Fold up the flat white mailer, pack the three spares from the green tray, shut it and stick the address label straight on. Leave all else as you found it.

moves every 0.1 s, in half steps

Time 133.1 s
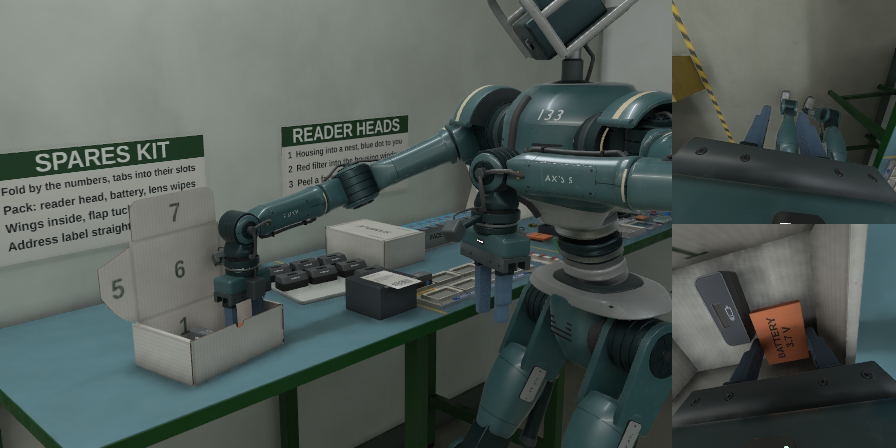C513 R452632582500600500561500579057e508566630 L554594505500600500463500593036e610538454

R500524500500500500497
hold
hold
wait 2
R500502502500500500511
hold
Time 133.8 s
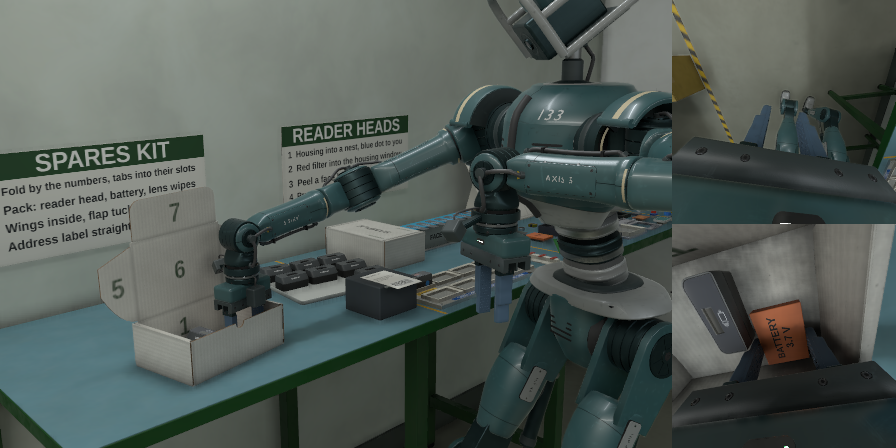C513 R452635582500600500561500580060e509567629 L554594505500600500463500593036e610538454

hold
hold
R500486498
R500456498
R498424500
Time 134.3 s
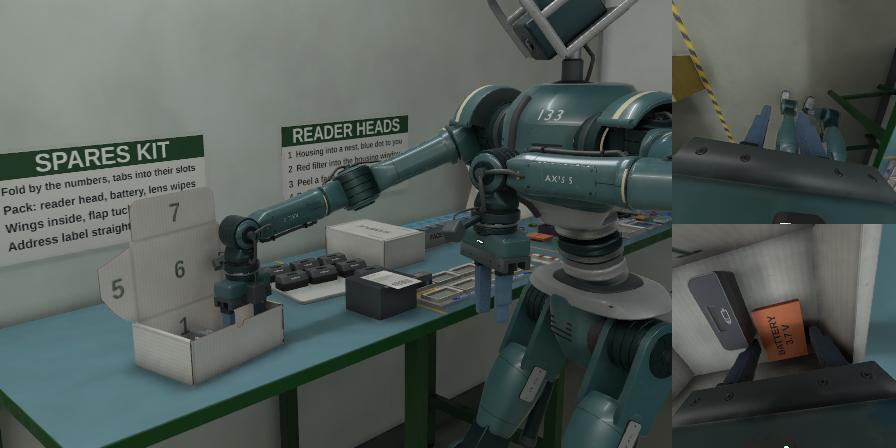C513 R452632582500600500561500579068e508565630 L554594505500600500463500593036e610538454

R498402502
R505400513
R520416535500500500500e495486560
R535444560
R551472580500500500500
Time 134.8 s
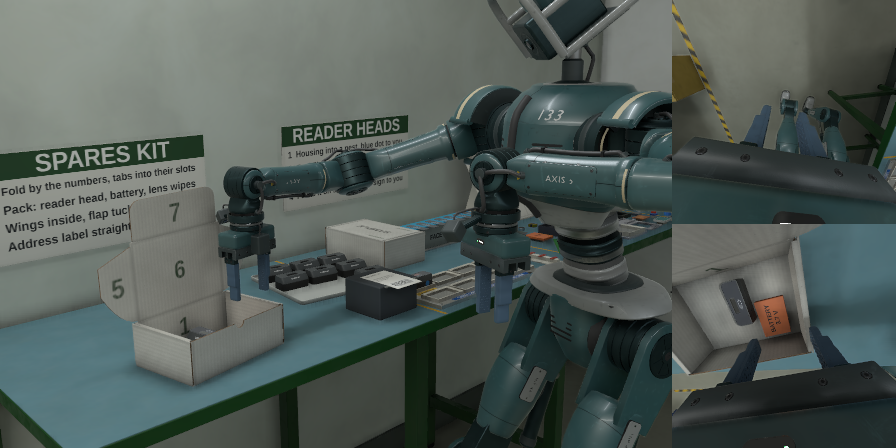C513 R456610588500600500561500580068e506560644 L554594505500600500463500593036e610538454

R560492591
R563498596500500500500
R561500598
R557500599
R551500602
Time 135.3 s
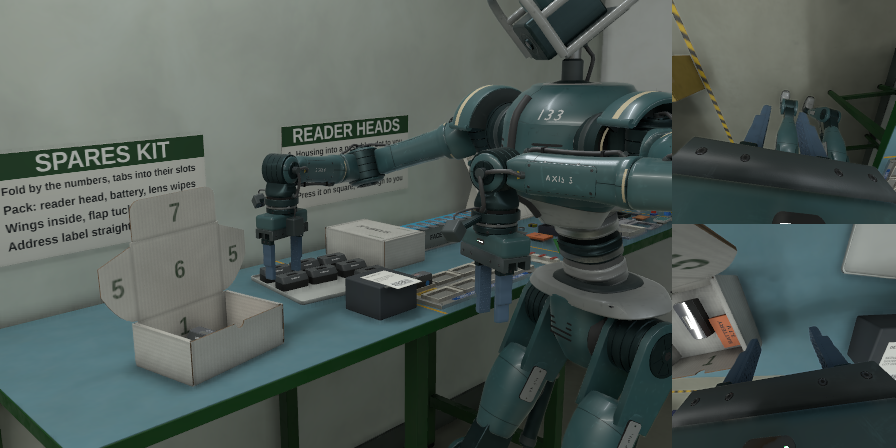C513 R471608613499600500561501580068e516561673 L554594505500600500463500593036e610538454

R540500607
R530500610502502498500
R519500611
R511500612500504500500
R505500613
